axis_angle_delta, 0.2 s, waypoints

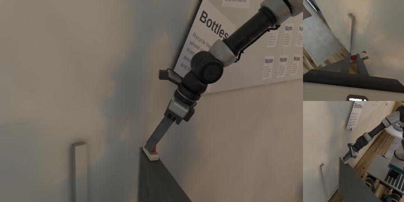R 461 409 1040, 37 33 -87, 67 -74 1, 21. Camera -159 917 1392, 75 -61 -27, -62 -79 5

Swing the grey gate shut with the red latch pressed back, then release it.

position: 1.0 6.9 0.0; rotation: 0.08 0.00 1.00 6.3; gripper: 0.0
